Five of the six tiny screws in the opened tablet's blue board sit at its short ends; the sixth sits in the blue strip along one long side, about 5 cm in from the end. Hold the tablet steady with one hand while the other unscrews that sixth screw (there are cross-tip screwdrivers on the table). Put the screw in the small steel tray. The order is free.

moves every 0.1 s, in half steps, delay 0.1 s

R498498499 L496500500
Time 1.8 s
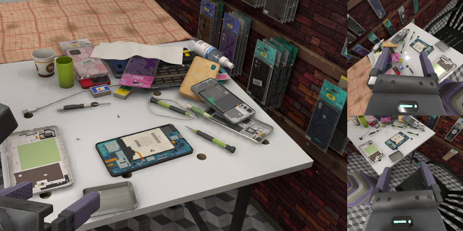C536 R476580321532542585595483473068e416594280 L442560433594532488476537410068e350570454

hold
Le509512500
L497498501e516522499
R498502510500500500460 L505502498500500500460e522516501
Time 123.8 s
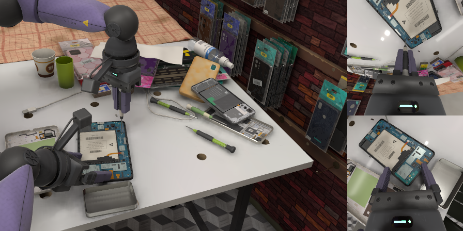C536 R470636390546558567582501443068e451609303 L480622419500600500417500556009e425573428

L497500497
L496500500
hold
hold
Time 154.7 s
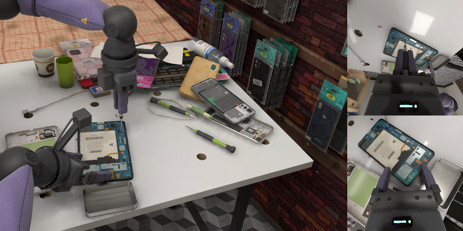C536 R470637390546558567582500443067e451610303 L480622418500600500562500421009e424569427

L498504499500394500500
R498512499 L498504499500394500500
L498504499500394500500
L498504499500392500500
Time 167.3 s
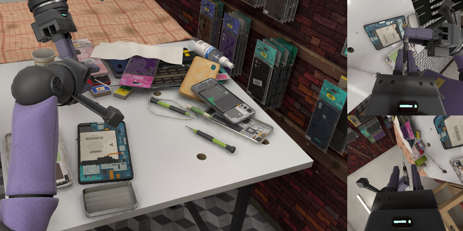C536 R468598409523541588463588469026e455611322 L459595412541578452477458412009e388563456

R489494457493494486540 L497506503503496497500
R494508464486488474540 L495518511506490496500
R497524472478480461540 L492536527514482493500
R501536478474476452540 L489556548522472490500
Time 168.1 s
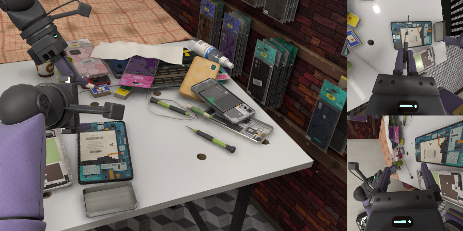C536 R467607397526552581517580443068e455606308 L456612425559579483500479402009e378568459

R506544483470474446500 L479576559526462486500
R508544484470474446500 L480568548523468489500
R507542485470474446500 L480556533518478491500
R508542484470474446500 L483544514509488495500
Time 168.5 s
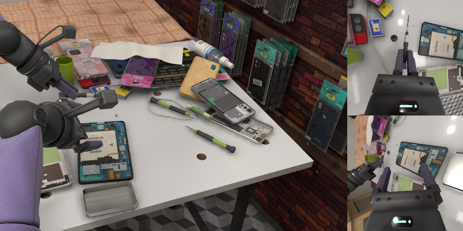C536 R469617394533559574558549435068e454605305 L452629438567572515526496404009e376577460

R506542483473476450500 L488532503505494498500
R504542486475478458500 L494522499
R502540490481484469500 L496514498
R501536494491492482500 L496506498
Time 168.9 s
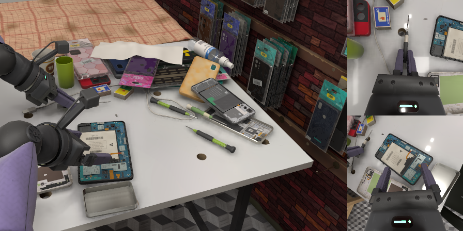C536 R470626391542560568581509442068e453606303 L450637440568569523532500405009e376581460

R499530497497498492500e496506498 L498502499
R499520497e497502501
R499510497
R498504499
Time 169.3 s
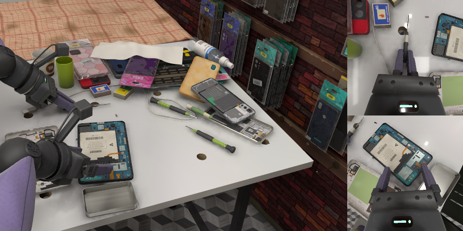C536 R471633390545560567584499445068e452607303 L450638440568570523532500405009e377582460

hold
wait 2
L498500499500500500515
hold
hold
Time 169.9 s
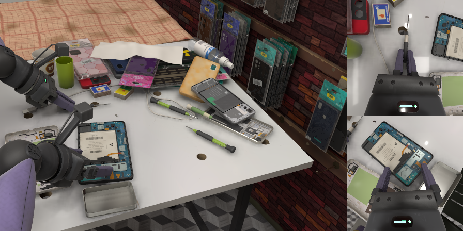C536 R471634390544560567583500445068e451608303 L450638440568570523532500405009e377581460

hold
L498496499
L498488499
L507476499499500502500
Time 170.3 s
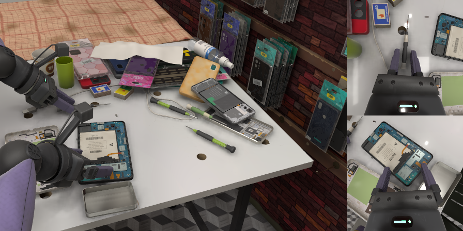C536 R471634390544560567583500445068e451608303 L450638440568570523532500405024e377581460

L519466498497502505500
L535466487496504514490
L552474473495506524500
L563482459493508534500
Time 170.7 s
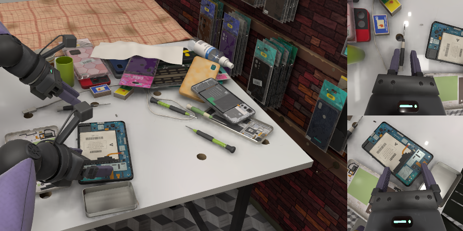C536 R470634390545560567583500445068e451608303 L454632439565574520530500405024e380578460

L568486448490510540500
L568490443489510543500
L567492441488510545500
L561496444488510541500
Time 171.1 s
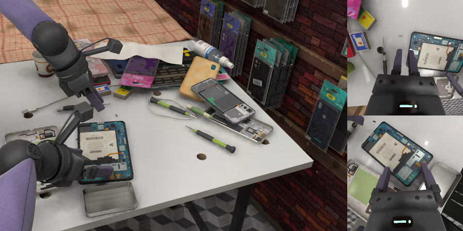C536 R471634390545560567583500445068e451608303 L469629429541590512524502403014e403570451

L549504452489508533500
L530514468493506521500
L514524484497504512500
L502528496
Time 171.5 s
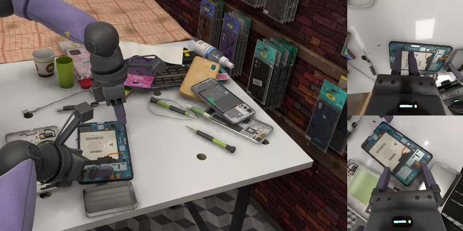C536 R471634390544560567583500445068e451608303 L481630418517598502517500401014e420573435

L497522501
L497512503
hold
L496500500
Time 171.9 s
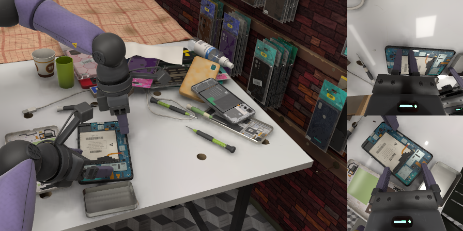C536 R471634390544560567583500445068e451608302 L482635418515599502516500401014e422576433

hold
hold
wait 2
L495498502
hold
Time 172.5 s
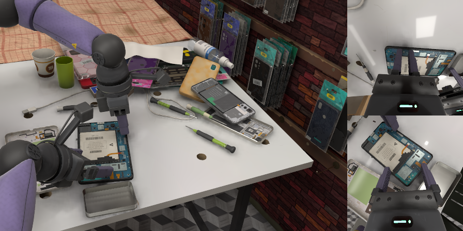C536 R471634390544560567583500445068e451608302 L482635418515599502516500401014e422576433

hold
L496498500
hold
R498500499
R498510499
R497522501
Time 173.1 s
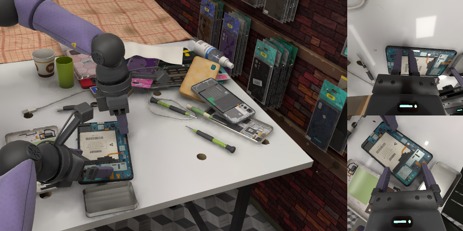C536 R471634390544559567583500445068e451608302 L482635418515599502516500401014e421576434

R497522501
R498518499
R498518499
hold
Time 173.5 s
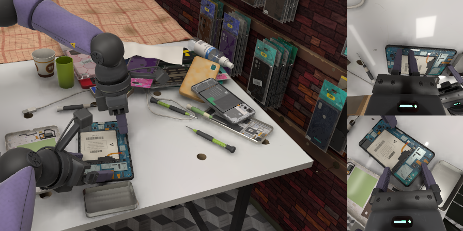C536 R471637390545558568583500445067e450609302 L481635418515599502516500401014e421576434

R498516499
R498514499
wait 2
R498512499 L497500501
L499504502
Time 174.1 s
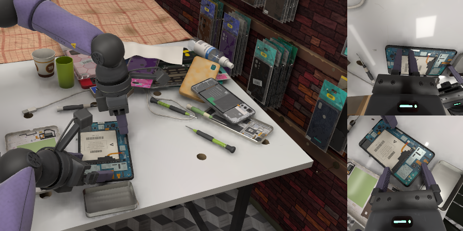C536 R471637390545558568583500445068e450610302 L481635418515599502516500401014e422576433

R498510499 L499508502
L497510501
L497508501500498500500
L498506499
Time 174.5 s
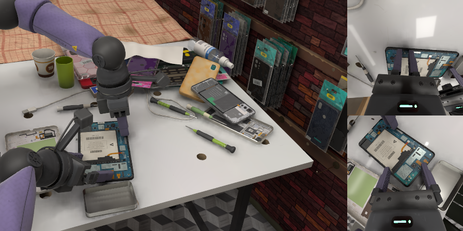C536 R471637390545558568584500445068e450610302 L482637419515599502516500401014e422577433

L498504499
R498512499
L496502500
hold
hold
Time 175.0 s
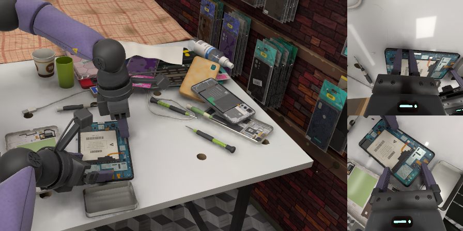C536 R471637390545558568584500445068e450610302 L482638419515599503517500402014e422578433

hold
L496500500500500500492
hold
hold
L498502499
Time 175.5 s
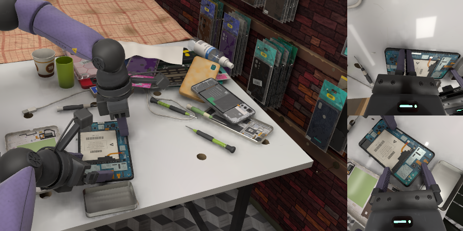C536 R471637390545558568584500445068e450610302 L482638419515599503517500402003e422577433

L498502499500500500497
hold
hold
L498500499498500499507
hold
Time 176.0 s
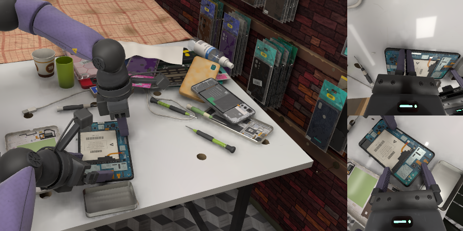C536 R471637390545558568584500445068e450610302 L482638419515599503517500402003e422578433

L497496501
L497494501
L498492499
L496490498
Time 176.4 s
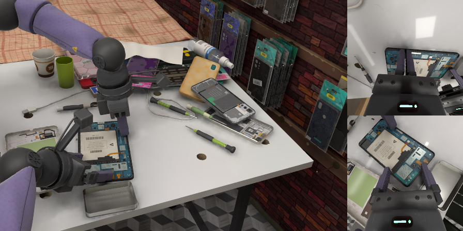C536 R471637390545558568584500445068e450610302 L482637419516599502517499402003e422577433

L496486498
L497486501
L497488501
L497490501
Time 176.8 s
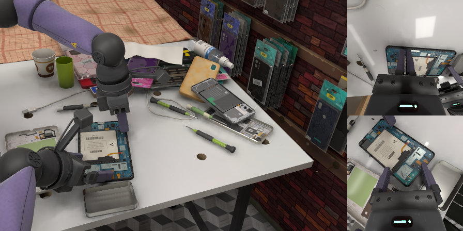C536 R471637390545558568584500445068e450610302 L482635419516599502517499402003e422576434

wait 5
L498500499
hold
hold
hold
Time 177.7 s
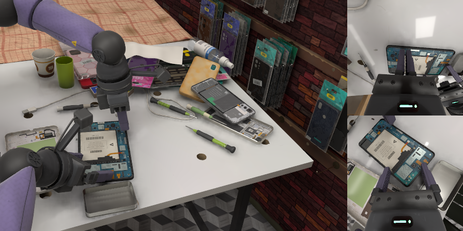C536 R471637390545558568584500445068e450610302 L482634419516599502517499402003e421576434

R498506499
R499500497
R498488495
R501472489 L496496498
R504458478500502500500 L496494500
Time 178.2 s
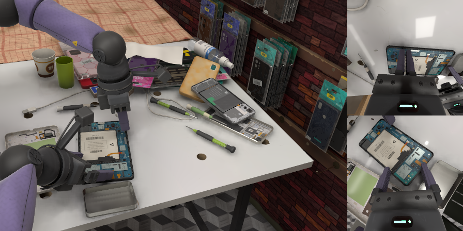C536 R471635389544559567583500445068e451609302 L482634419516599502517499402003e421575434

R509448467500506500500 L496494500
R513442453501508498500
R519440440501510498500 L496496498
R523440431501510498500
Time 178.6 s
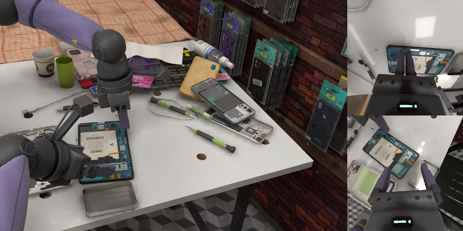C536 R474623381548559565581500441068e451602295 L482633419516599502517499402003e421575434

R525440428501510498500 L496496500
R526438426503512499500 L495496497
R523438427503512499500 L495496496
R523440427501512498500 L497496488
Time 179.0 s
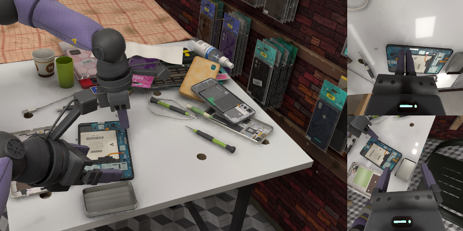C536 R479610364553558562576500434068e444589282 L482632418516599502517499402003e421575434

R523444431501510498500 L497496479
R520452443501508498500 L495498467
R515460454500508500500 L496500456500498500500
R508472468500506500500 L497500450499496502500
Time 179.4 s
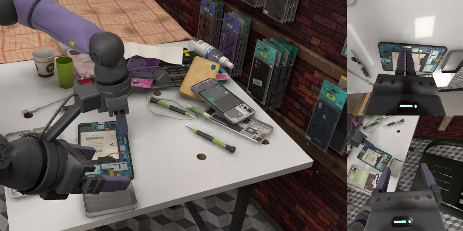C536 R484599350558557558571500429068e433577273 L482632412516599502518500402003e422574432

R505482480 L497500446
R502490490500502500500 L496500441500498500500
R499496497 L496500441500498500500
L498500442500498500506
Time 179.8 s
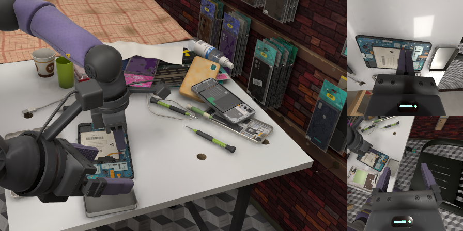C536 R485595346559557557569500428068e429575271 L482632400515599503520500402000e426574426

L498498457
L496498480
hold
hold
